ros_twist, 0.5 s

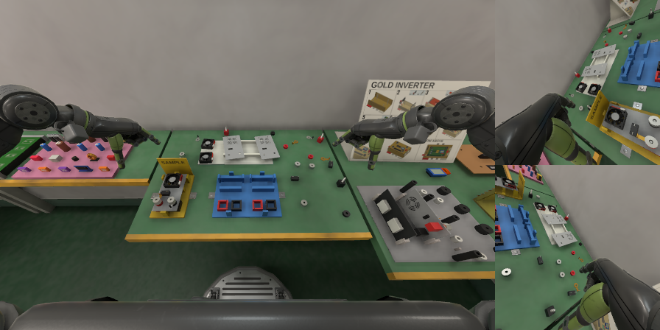R 440 -314 142, -1 0 -100, 81 58 -1, 72, tips 15 -12 123, 16 106 124, 6 43 74, -10 40 66, -21 38 60. L 442 318 147, 0 -1 -100, -82 57 0, 72, tips 15 12 123, 15 -105 124, 6 -44 75, -10 -40 66, -21 -39 60. Base. Head 0 50. Camera 98 0 500, 64 0 -77, 0 -100 0

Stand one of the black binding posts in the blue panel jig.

right_twist: {linear: {x: -0.015, y: -0.018, z: -0.072}, angular: {x: 0.00, y: -0.01, z: 0.85}}
right_gripper: {position: 0.046}
right_thumb: {thumb_x: 0.001, thumb_y: 0.037, thumb_z: 0.003}
right_index: {index_x: 0.000, index_y: -0.040, index_z: 0.003}
right_middle: {middle_x: 0.000, middle_y: 0.000, middle_z: 0.000}
right_ring: {ring_x: 0.000, ring_y: 0.000, ring_z: 0.000}
right_little: {little_x: 0.000, little_y: 0.000, little_z: 0.000}
left_twist: {linear: {x: 0.000, y: 0.000, z: 0.000}, angular: {x: 0.00, y: 0.00, z: 0.00}}
left_gripper: {position: 0.072}
left_thumb: {thumb_x: 0.000, thumb_y: 0.000, thumb_z: 0.000}
left_index: {index_x: 0.000, index_y: 0.000, index_z: 0.000}
left_middle: {middle_x: 0.000, middle_y: 0.000, middle_z: 0.000}
left_ring: {ring_x: 0.000, ring_y: 0.000, ring_z: 0.000}
left_little: {little_x: 0.000, little_y: 0.000, little_z: 0.000}
cmd_vel: {linear: {x: 0.000, y: 0.000}, angular: {z: 0.000}}
head: {pan: 0.00, tilt: 0.00}
